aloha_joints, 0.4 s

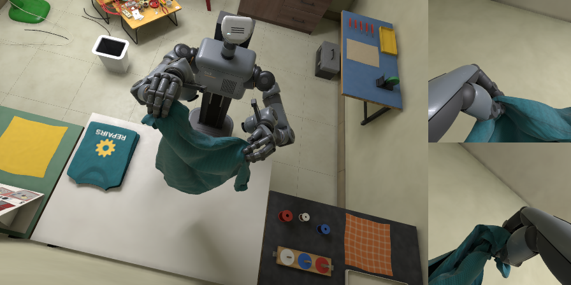R joints 88 38 -27 91 -7 -57 53, 632 -102 804, 100 1 -8, 8 0 100, 2, tips 15 40 122, 24 58 125, 6 58 129, -13 48 121. L joints 56 45 -16 115 -2 -50 106, 613 144 668, 80 -60 4, -42 -59 -69, 0, tips 12 -40 123, 24 -49 124, 6 -54 126, -13 -47 121. Torso joints 622. Base. Camera 896 24 1324, -40 3 -92, -24 96 13
[0.973, 0.792, -0.273, 2.013, -0.038, -0.880, 1.852, 0.00, 0.012, -0.040, 0.123, 0.024, -0.049, 0.124, 0.006, -0.054, 0.126, -0.013, -0.047, 0.121, 1.530, 0.670, -0.464, 1.586, -0.130, -0.987, 0.926, 0.02, 0.015, 0.040, 0.122, 0.024, 0.058, 0.125, 0.006, 0.058, 0.129, -0.013, 0.048, 0.121, 0.622, 0.000, 0.000, 0.000]

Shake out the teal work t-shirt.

[1.113, 0.930, -0.303, 1.945, 0.098, -0.791, 1.688, 0.00, 0.024, -0.081, 0.099, 0.022, -0.024, 0.111, 0.006, -0.038, 0.117, -0.012, -0.047, 0.121, 1.492, 0.703, -0.426, 1.674, 0.016, -1.020, 0.869, 0.00, 0.023, 0.077, 0.100, 0.022, 0.034, 0.113, 0.006, 0.036, 0.117, -0.012, 0.049, 0.121, 0.620, 0.000, 0.000, 0.000]
